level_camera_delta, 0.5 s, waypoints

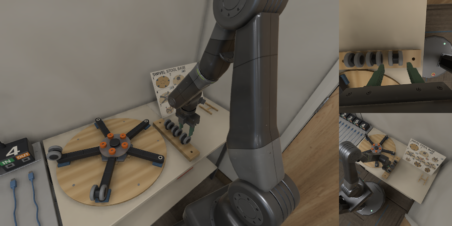R 128 530 562, 8 99 7, 67 0 -74, 55. Base. Camera 641, 5 61 79, 100 -9 0

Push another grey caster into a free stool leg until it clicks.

R501562500500506499500 B500500500
